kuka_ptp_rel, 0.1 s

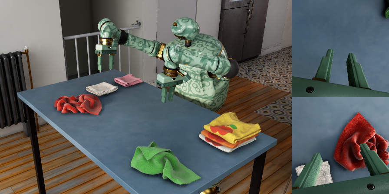R joints 134 22 -85 65 -122 125 81, 660 -138 1020, 15 11 -98, 97 17 17, 70. L joints 137 43 -97 68 -118 129 65, 638 314 984, 3 -11 -99, 99 -10 4, 25. Torso joints 121. Base. Camera 1545 1244 1553, -59 -70 -40, -77 64 0

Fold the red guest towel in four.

R: PTP_REL {A1 -0.06, A2 0.13, A3 0.01, A4 0.01, A5 0.03, A6 -0.05, A7 -0.08}
L: PTP_REL {A1 0.01, A2 -0.20, A3 -0.01, A4 -0.10, A5 -0.02, A6 0.03, A7 0.06}
SET_base({forward 3.5, left 17.3, turn_left -0.03})
